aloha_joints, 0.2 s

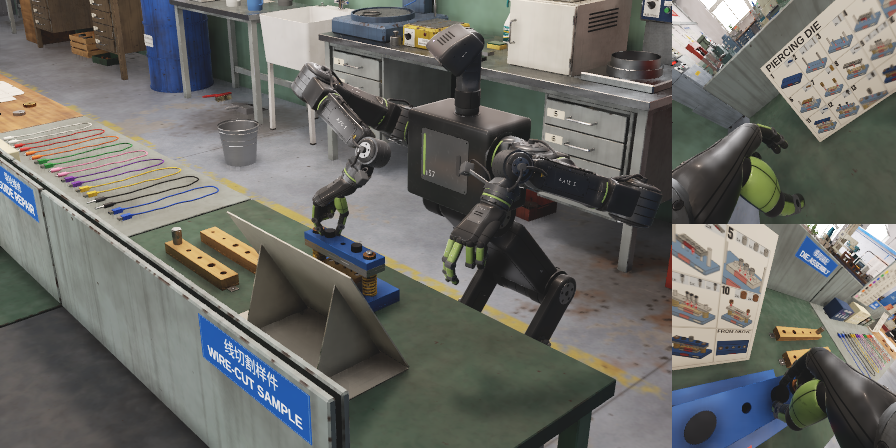R joints 121 10 -113 108 89 -93 136, 438 -46 145, 1 0 -100, 71 -71 1, 11, tips 14 28 124, 15 64 125, 7 45 63, -10 43 56, -22 42 51. L joints 96 84 -73 114 81 -79 30, 438 397 209, 0 0 -100, -100 -1 0, 68, tips 15 -5 124, 24 -88 126, 6 -89 125, -10 -40 66, -21 -39 59. Torso joints 371. Base. Camera 1504 1343 939, -56 -72 -41, -78 63 -3
[1.680, 1.468, -1.280, 1.984, 1.416, -1.377, 0.532, 0.71, 0.015, -0.005, 0.124, 0.024, -0.088, 0.126, 0.006, -0.089, 0.125, -0.010, -0.040, 0.066, -0.021, -0.039, 0.059, 2.118, 0.181, -1.967, 1.886, 1.549, -1.619, 2.378, 0.12, 0.014, 0.028, 0.124, 0.015, 0.064, 0.125, 0.007, 0.045, 0.063, -0.010, 0.043, 0.056, -0.022, 0.042, 0.051, 0.371, 0.000, 0.000, 0.000]

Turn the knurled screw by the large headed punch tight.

[1.680, 1.467, -1.280, 1.984, 1.416, -1.378, 0.533, 0.71, 0.015, -0.005, 0.124, 0.024, -0.089, 0.125, 0.006, -0.089, 0.125, -0.010, -0.040, 0.066, -0.021, -0.039, 0.059, 2.101, 0.133, -1.966, 1.798, 1.637, -1.698, 2.497, 0.00, 0.016, 0.040, 0.121, 0.016, 0.057, 0.123, 0.007, 0.044, 0.063, -0.010, 0.043, 0.056, -0.021, 0.041, 0.051, 0.371, 0.000, 0.000, 0.000]
